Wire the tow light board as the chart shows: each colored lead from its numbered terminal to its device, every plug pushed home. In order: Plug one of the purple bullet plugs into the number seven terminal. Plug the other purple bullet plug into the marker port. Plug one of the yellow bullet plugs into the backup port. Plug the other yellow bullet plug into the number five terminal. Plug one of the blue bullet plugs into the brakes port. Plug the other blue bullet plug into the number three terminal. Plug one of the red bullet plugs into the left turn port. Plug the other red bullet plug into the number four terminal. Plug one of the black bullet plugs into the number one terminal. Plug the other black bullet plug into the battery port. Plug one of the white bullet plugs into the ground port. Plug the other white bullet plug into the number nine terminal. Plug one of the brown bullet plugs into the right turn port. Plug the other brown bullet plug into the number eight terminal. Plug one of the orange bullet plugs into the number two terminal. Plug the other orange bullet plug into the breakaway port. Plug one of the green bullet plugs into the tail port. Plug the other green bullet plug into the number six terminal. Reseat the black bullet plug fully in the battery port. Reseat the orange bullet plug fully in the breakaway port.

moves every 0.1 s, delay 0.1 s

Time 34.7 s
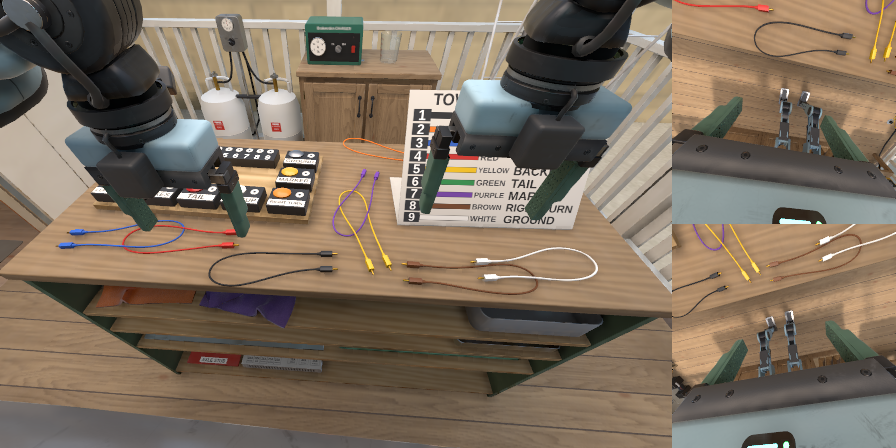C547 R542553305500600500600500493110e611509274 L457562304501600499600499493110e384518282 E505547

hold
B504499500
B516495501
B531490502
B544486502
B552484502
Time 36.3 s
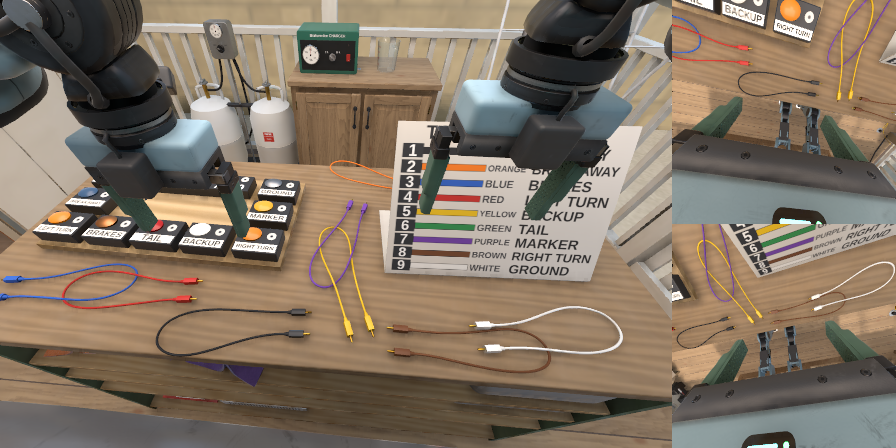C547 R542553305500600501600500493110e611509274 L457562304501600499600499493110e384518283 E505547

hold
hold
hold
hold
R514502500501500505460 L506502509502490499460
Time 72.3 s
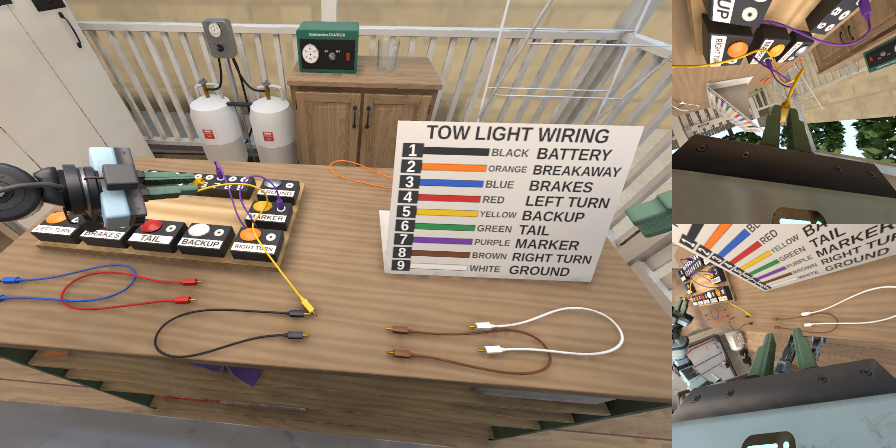C547 R591559305444582514582557498026e645537228 L437575342570540559460454579010e357543246 E505547

L500499500471488476500
L500499500471488475500
L500499500471488476500
L500500500471489477500
L500500500470489477500
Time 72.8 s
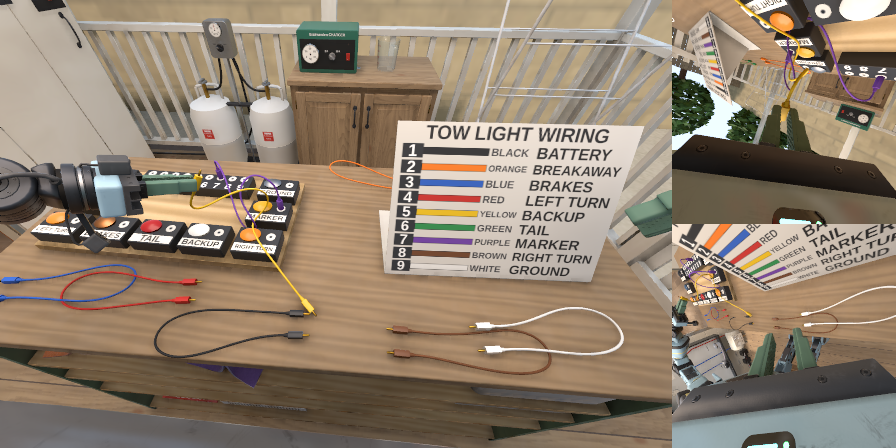C547 R591559305444582514582557498026e645537228 L436574342574537556435521573010e357543246 E505547

L500500501469489477500
L500501500469489477500e500497503
L500501500469489478500
L499500500469489478500
L500501500469490479500
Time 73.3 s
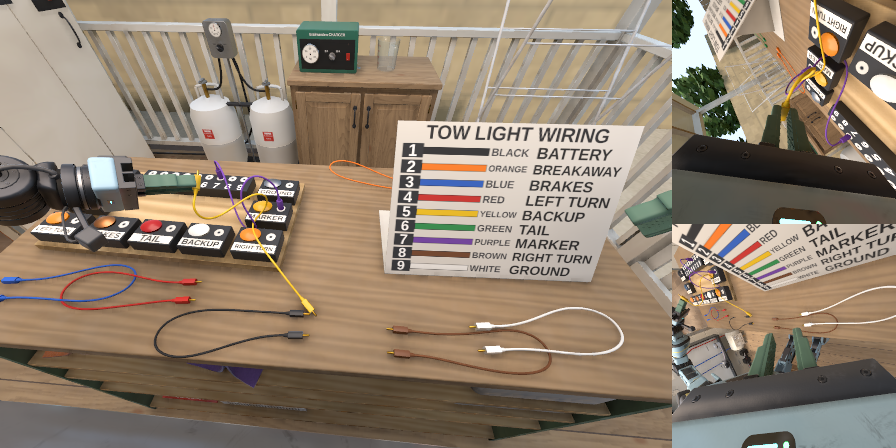C547 R591559305444582514582557498026e645537228 L436574342579534551446579530010e357542247 E505547

L500502500468490479500
L500502501468490479500
L499503500467491479500
L499503500467491479500
L500503500467491480500
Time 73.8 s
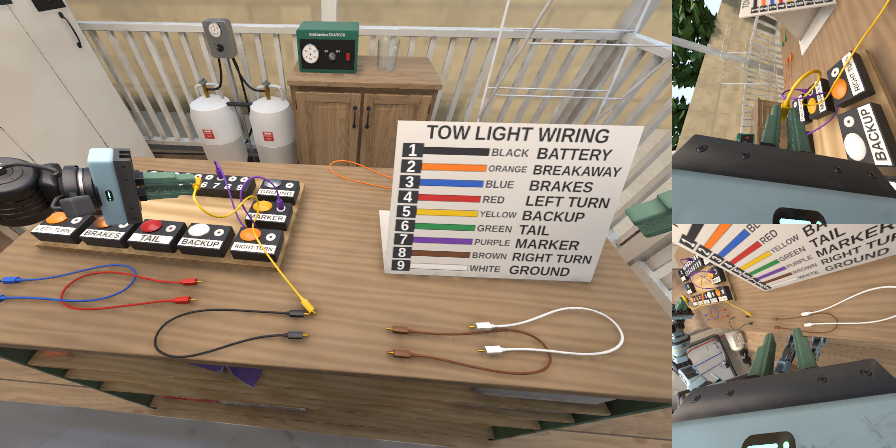C547 R591559305444582514582557498026e645537228 L436576343582531547482593469010e358542249 E505547

L500504500467491481500e501495505
L500505501466492481500e502496505
L500506501466492481500e502499506
L499510500466492482500e502500506
L499512500466493482500
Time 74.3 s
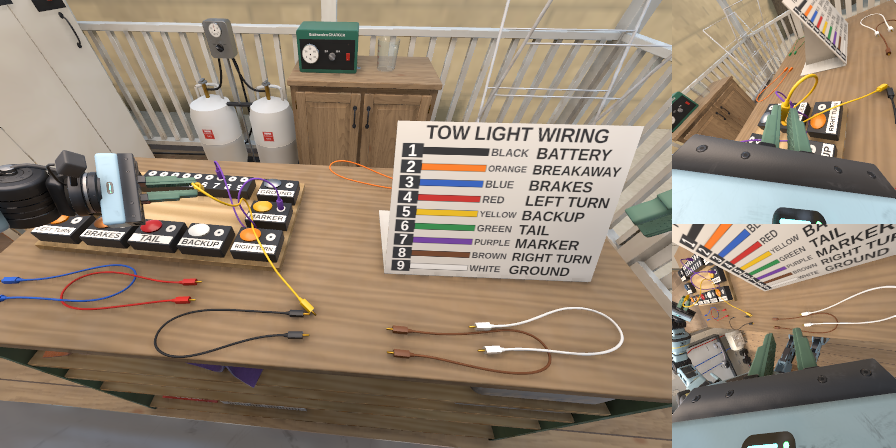C547 R591558305444582514582557498026e645537228 L436578343586528543521557420010e359541251 E505547

L500514500467493483500
L500520500473495486500
L500521501483497491500
L500514500491498496500
L500505500
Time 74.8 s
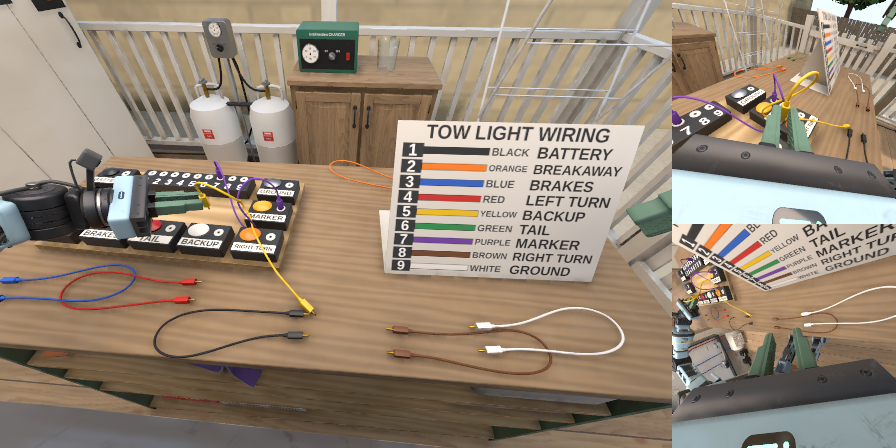C547 R591558304444582514582557498026e645537228 L436587342589525539539503408010e360542255 E505547

hold
hold
L499513499
L498525498
L499530498
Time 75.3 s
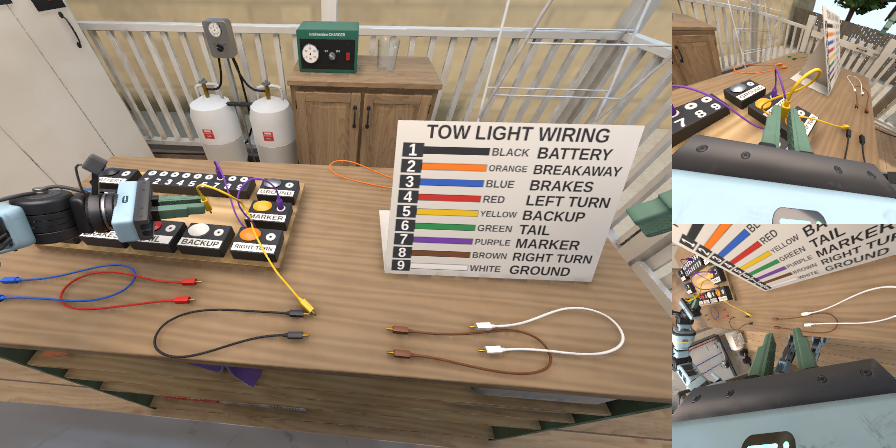C547 R591558304444582514582557498026e645537228 L436590342589525539540500408010e360543256 E505547

L500526500
L500518500
L500510500
L500505500
L500504500
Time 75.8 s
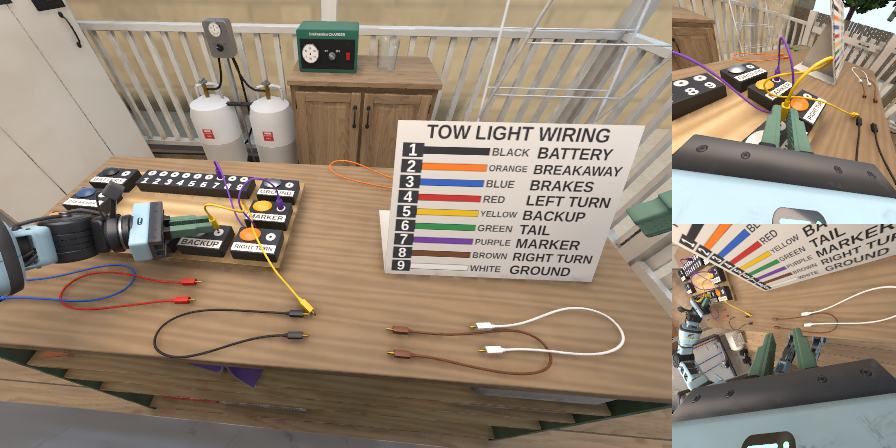C547 R591558304444582514582557498026e645537228 L435601342589525539540500408010e362547259 E505547

L500504500
L500505500
hold
L500502500500500500500
L500502500
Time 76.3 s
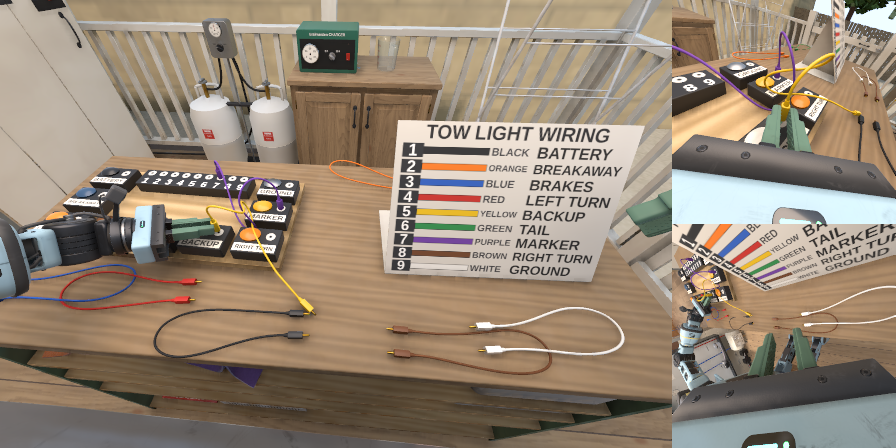C547 R591558304444582514582557498026e645537228 L435603342589525539540500408010e362548260 E505547

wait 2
L500504500499500501500
L500506500499500503500
L500508500498500505500
L500509500497500506500
L499511500496500507500
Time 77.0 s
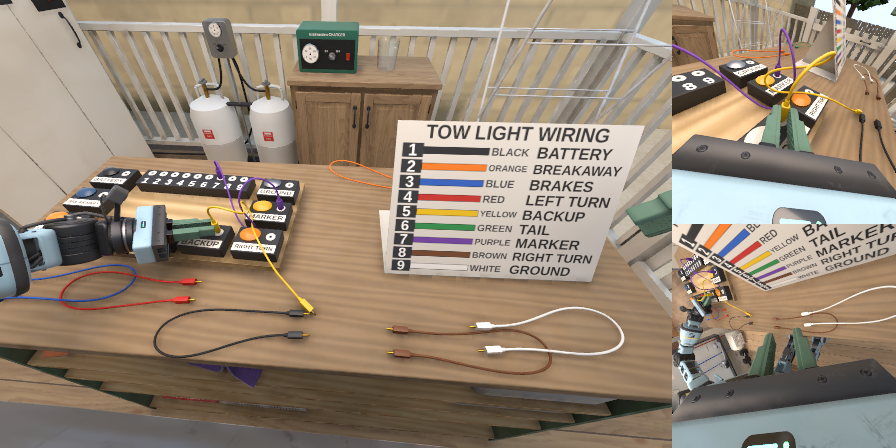C547 R591558304444582514582557498026e645537228 L436604342588527539540501408010e362548260 E505547

L499513500496500508500e502492504
Le502494504
hold
hold
L499511499
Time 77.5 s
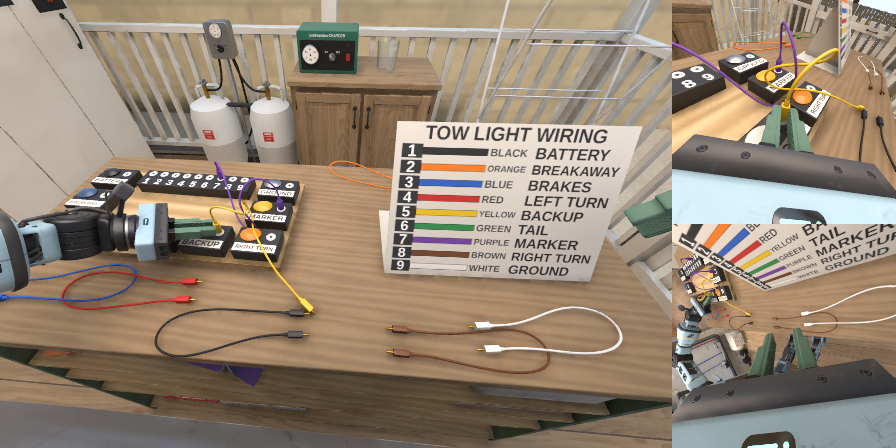C547 R591559305444582514582557498026e645537228 L435605343587533538540501408011e363546262 E505547

hold
hold
L499503499
L499499499
L500498499499500501500
hold
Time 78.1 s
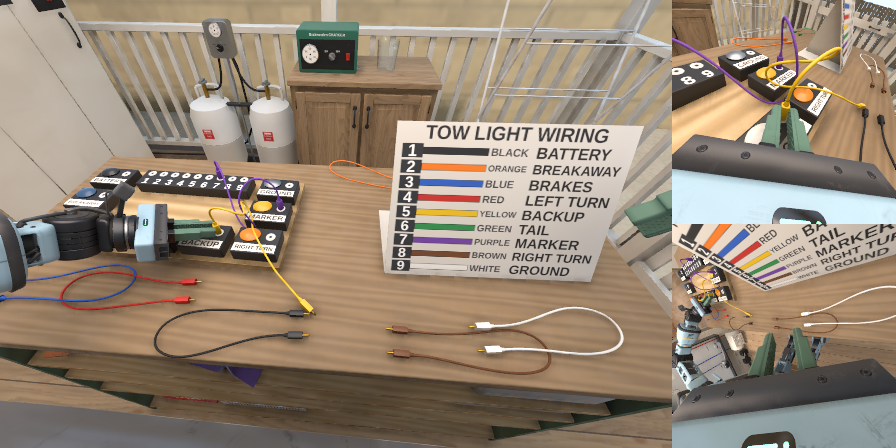C547 R591559305444582514582557498026e645537228 L435605342586535537540500408010e363545261 E505547

hold
hold
L500498499500500499510
hold
L500499499500500500500
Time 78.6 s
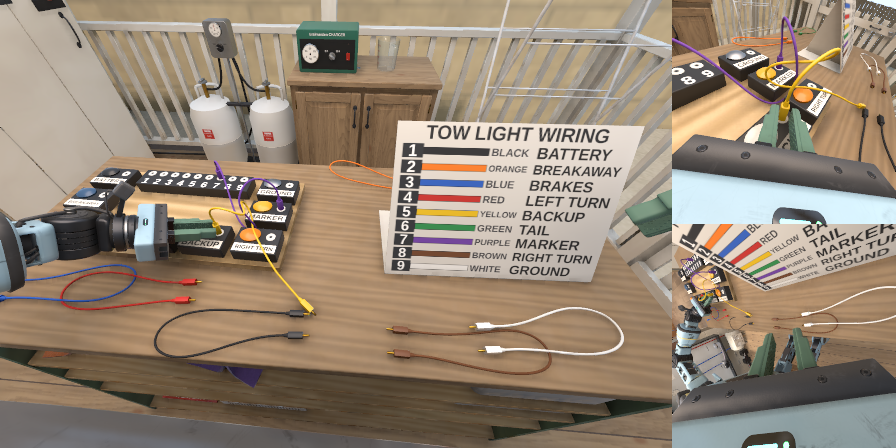C547 R591558305444582514582557498026e645537228 L435605342586535538540500408020e363545260 E505547

L500500500
L498498500
L489490496
L481478491
L481459491
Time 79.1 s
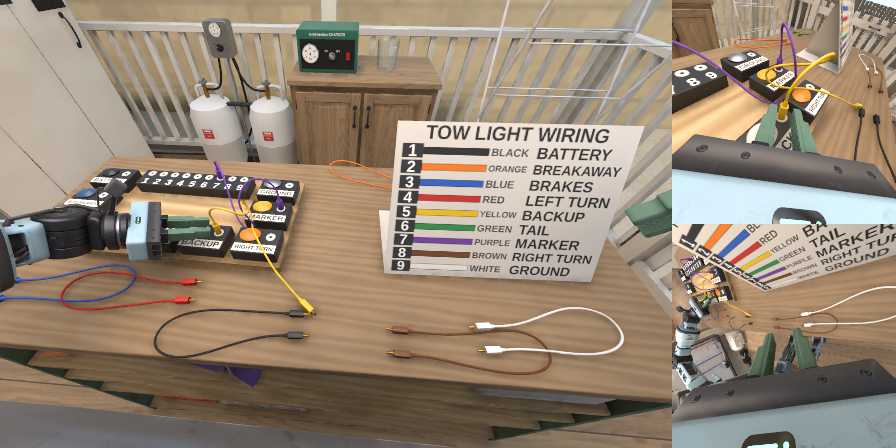C547 R591559305444582514582557498026e645537227 L432602340586535538540500409020e362544258 E505547

L490447492503503502500
L504453492512509509500
L514468491522515517505
L519480490527519519500
L520488489528521519500
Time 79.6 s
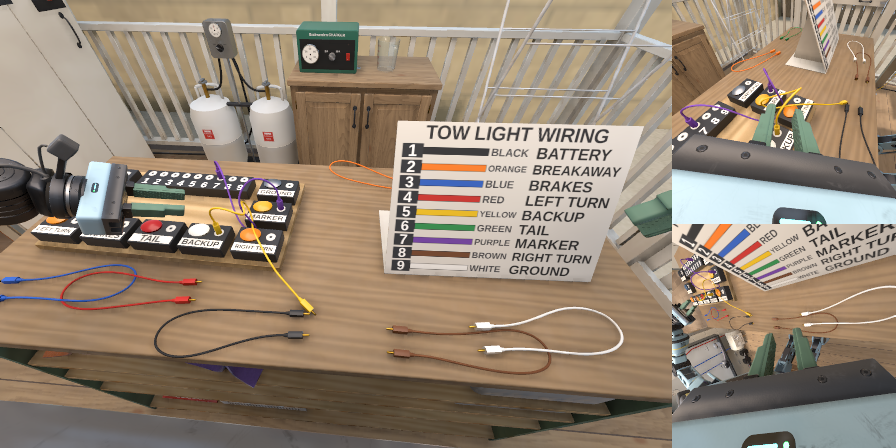C547 R591559305444582514582557498026e645537228 L432580336585542533524526406025e358540248 E505547

L520493489527522519500
L520495489527523518500
L520497489527525517500
L519499489526526516500
L519499489525526515500
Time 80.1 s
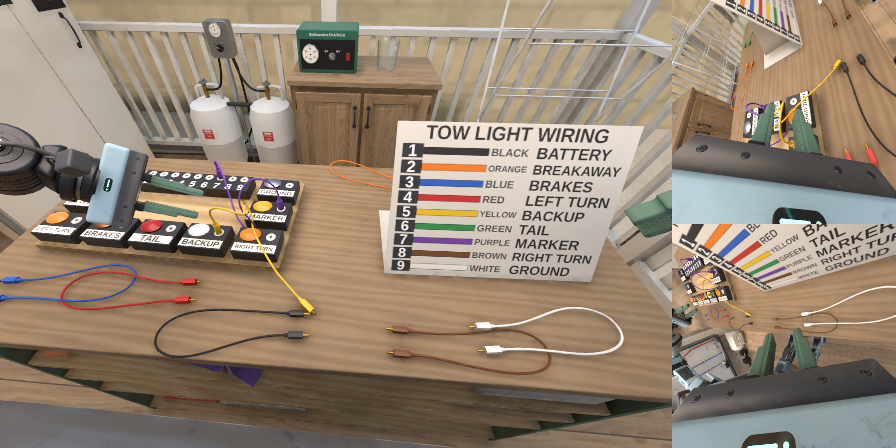C547 R591559305444582514582556498026e645537228 L443577330580556521470568433025e359536252 E505547

L519500489525527514500
L520500489524529513500
L519501489524529512500
L519501489523530511500
L519501489522531510500e512491518
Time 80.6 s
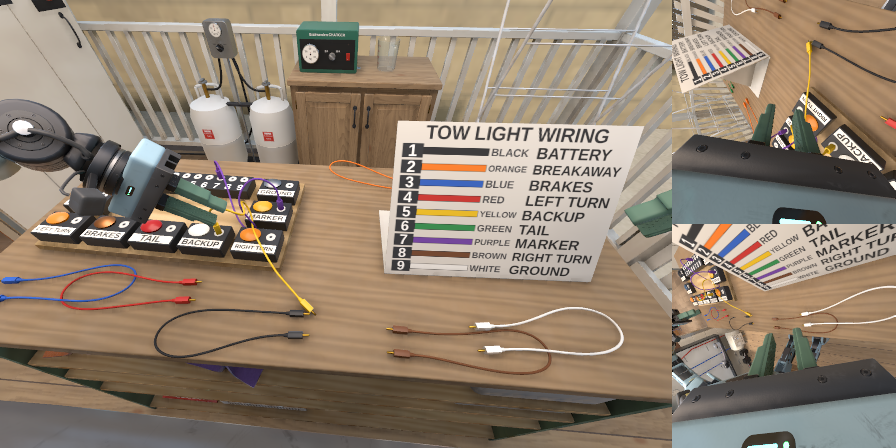C547 R591559305444582514582556498026e645537228 L453577325573568510432573494025e363533260 E505547

L519502489521532509500e513489519
L519502489521532508500
L519503489521533507500
L518505489519534507500
L518506489518535506500
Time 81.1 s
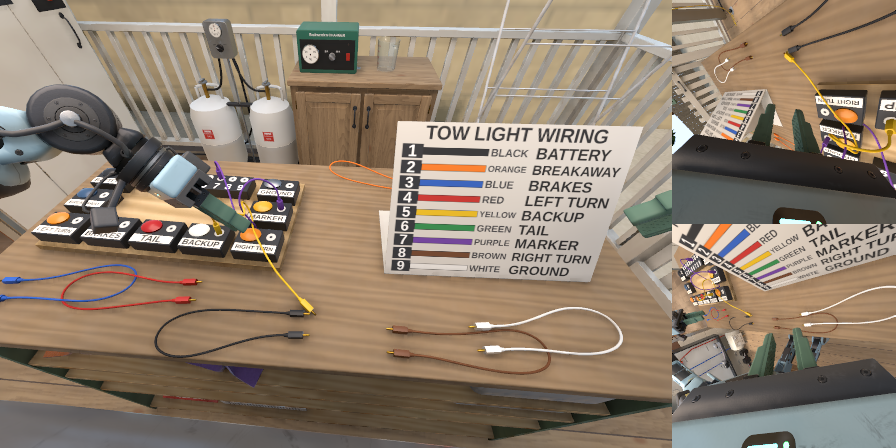C547 R591559305444582514582556498026e645537228 L464578319563578497439551561025e370529270 E505547

L519507490517535504500e518496521
L519509489516536503500e519496520
L519511489516537503500
L518514489515537502500
L518517490514537500500
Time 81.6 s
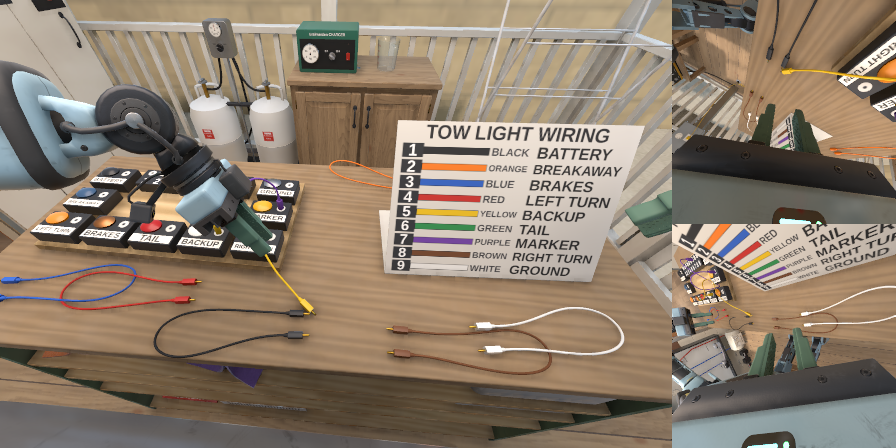C547 R591558305444582514582556498026e645537228 L474583313550585484492523597025e379527281 E505547

L518524490512537499500e524508521
L518532490511537499500
L516544492510534499500
L513553493508529498500
L508547495504518499500
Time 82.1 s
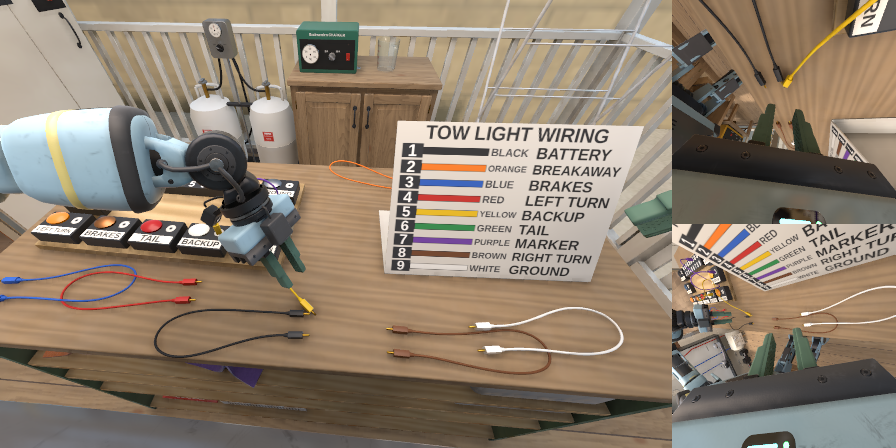C547 R591559305444582514582556498026e645537228 L483601308537589473555503584025e392534293 E505547

L504535498502508499500e509515506
L501519500
hold
hold
hold
hold
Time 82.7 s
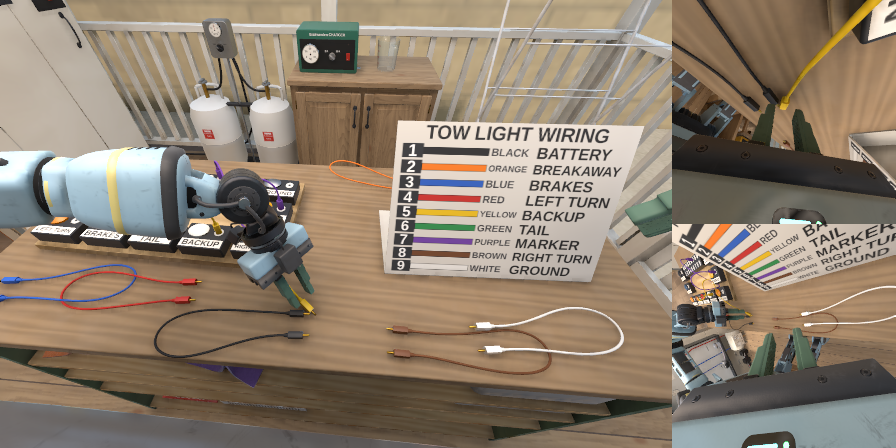C547 R591559305444582514582557498026e645537228 L485613307535589471564500577025e397541296 E505547

hold
L504499500499499500500
L507500500499499499500
L506507501499499499500
L502514501
L500514500
L500509500
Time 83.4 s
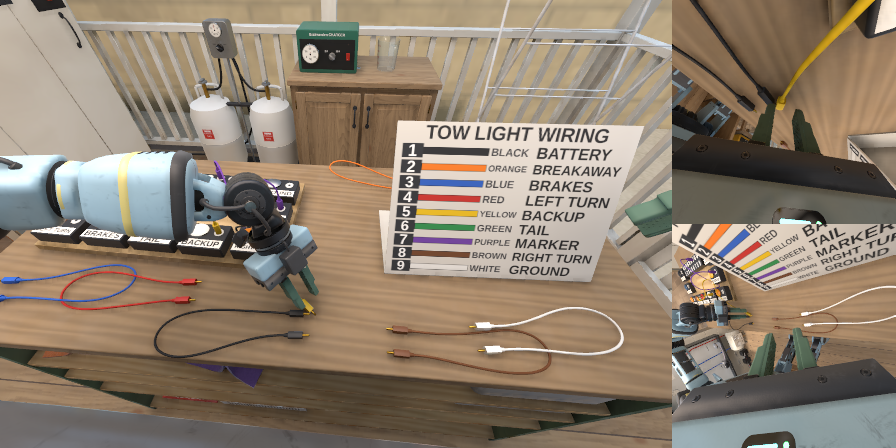C547 R591559305444582514582557498026e645537228 L487616307536589471563500578025e398543297 E505547

hold
L500503499
hold
L500503499500500500475
hold
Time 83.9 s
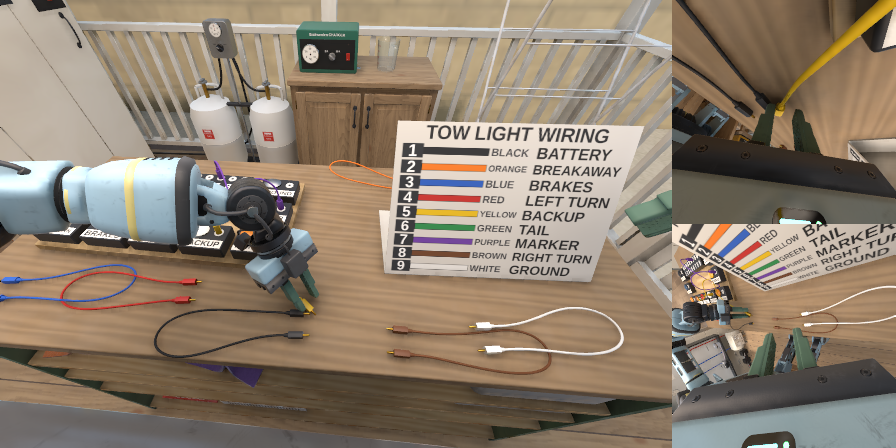C547 R591559305444582514582557498026e645537228 L487618307536589471563500578025e399545297 E505547

hold
hold
hold
hold
L500497499
L500492499
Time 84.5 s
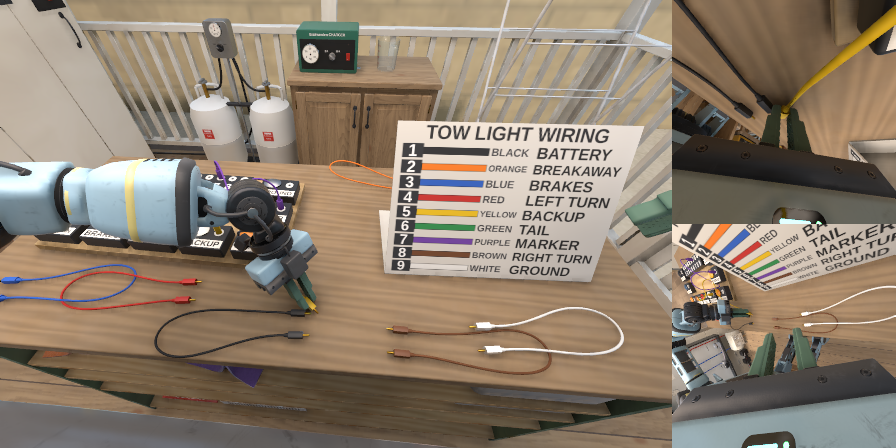C547 R591559305444582514582557498026e645537228 L487618307536589471563500578011e399545297 E505547

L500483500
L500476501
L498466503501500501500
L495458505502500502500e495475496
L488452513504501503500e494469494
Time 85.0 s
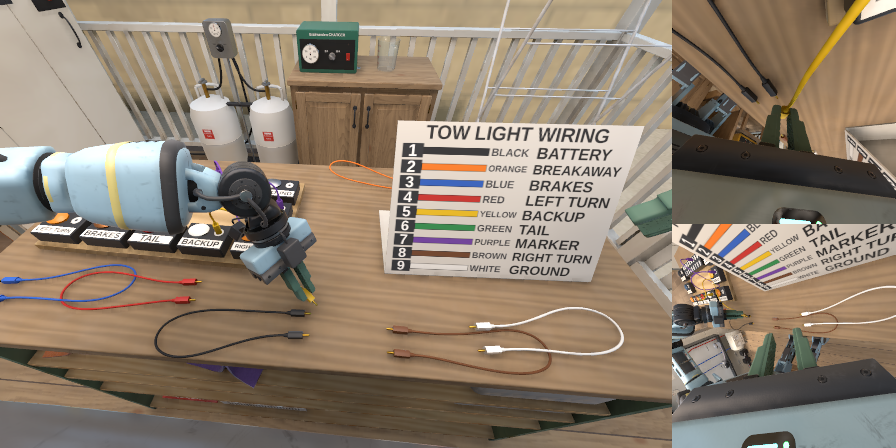C547 R591558305444582514582557498026e645537228 L487608308536589471563500578011e397540296 E505547

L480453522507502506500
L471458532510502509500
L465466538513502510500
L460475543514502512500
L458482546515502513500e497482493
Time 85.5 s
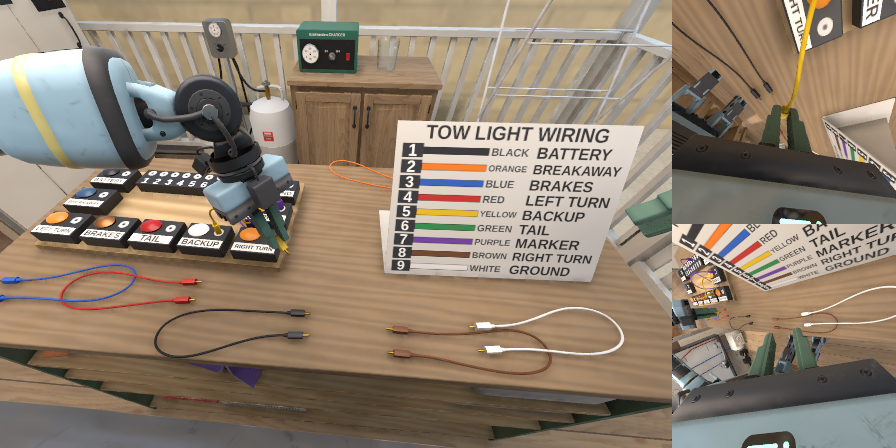C547 R591558305444582514582557498026e645537228 L474585321524596485565496576011e394525292 E505547

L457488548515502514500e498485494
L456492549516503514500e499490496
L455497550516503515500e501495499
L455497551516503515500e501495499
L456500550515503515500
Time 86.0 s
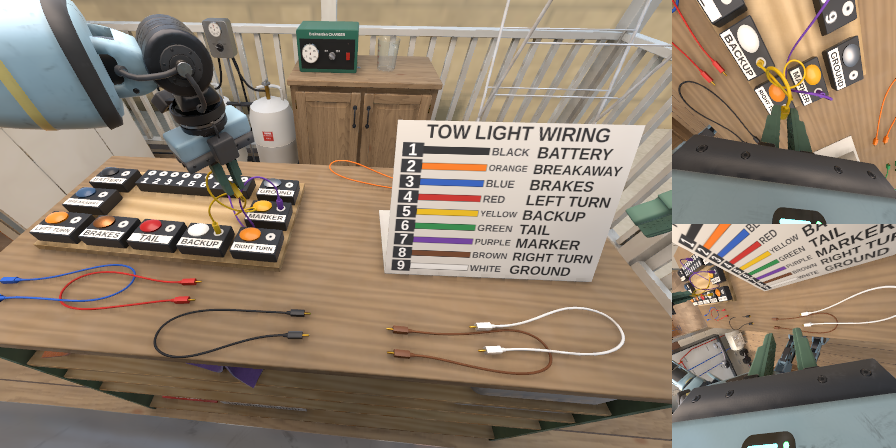C547 R591558304444582514582557498026e645537228 L451579346499599511570493571011e393519290 E505547

L455502550515503515500
L455505550515502515500
L455507550515502515500
L457512549515503516500
L459517547514503516500
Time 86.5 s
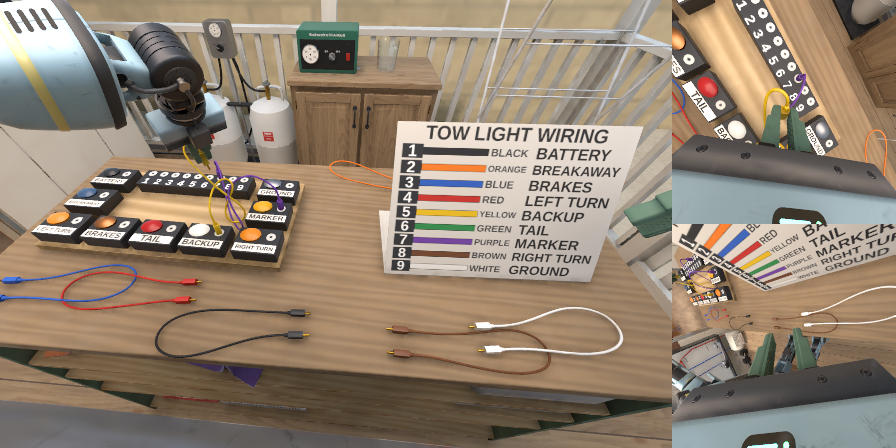C547 R591559305444582514582556498026e645537228 L426580372474589537575495566011e394521291 E505547

L463526543513502514500
L469534536511501512500
L480536523507501508500
L491532512504502504500e506515505
L498519504
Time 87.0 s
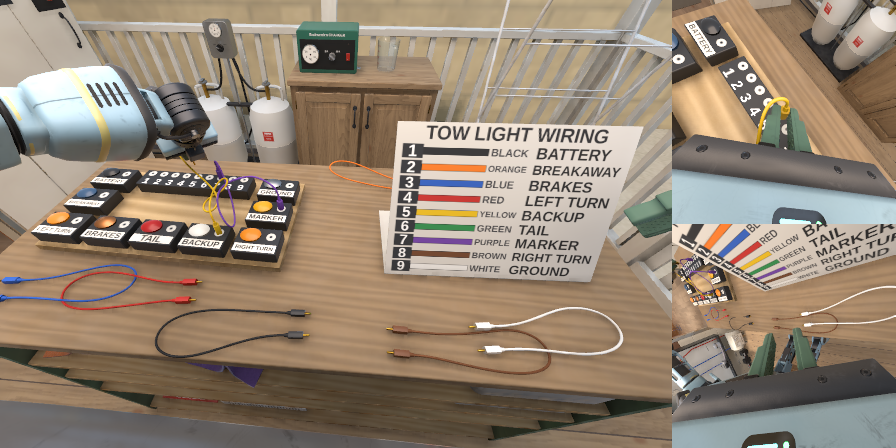C547 R592559305444582514583556498026e645537228 L408594391456573553577500563011e399531296 E505547

hold
hold
L500502500
L500502500500500501500
L499505499504500503500
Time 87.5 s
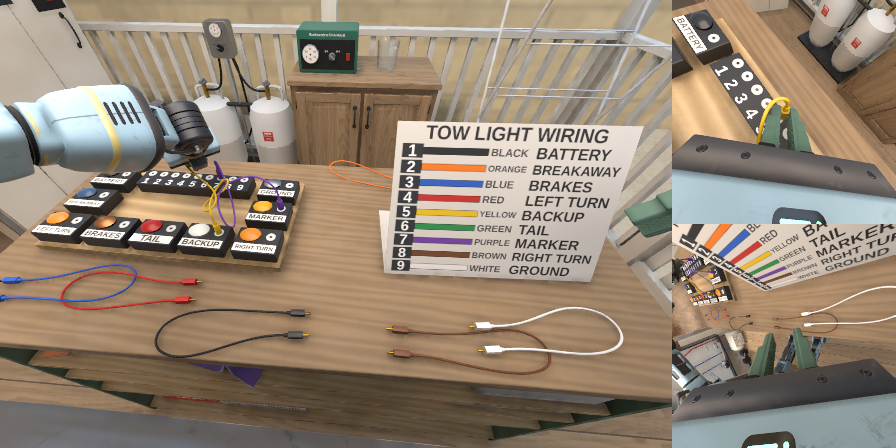C547 R591559305444582514582557498026e645537228 L408599393456571555578500562011e399532297 E505547

L498507497507500505500
L497506498505500504500
hold
hold
hold
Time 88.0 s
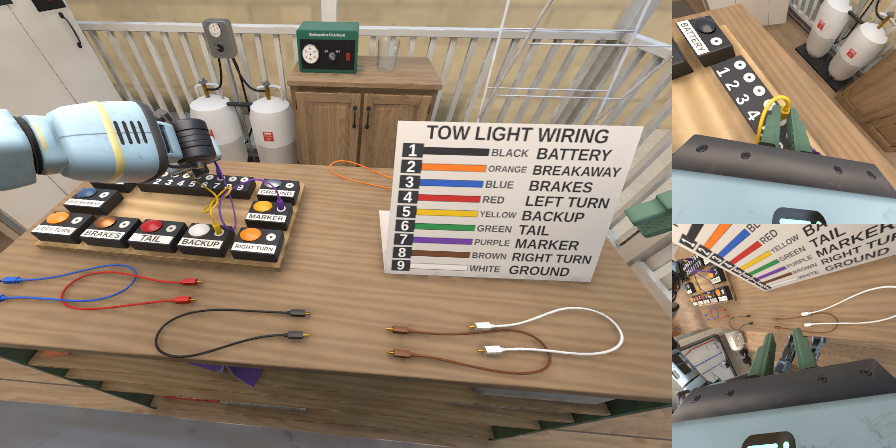C547 R591559305444582514582557498026e645537228 L407601392453565559578500562011e399534297 E505547

hold
L500501500
L500503500
L500505500
L500505501
L500505501
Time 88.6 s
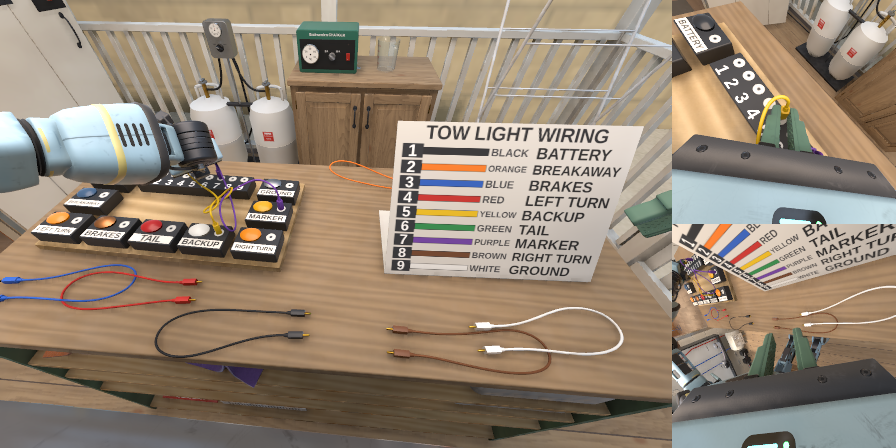C547 R591559305444582514582557498026e645537228 L407602392453565559578500562011e399534297 E505547

L500505500
L500504500
hold
L499503500
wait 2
L500506500
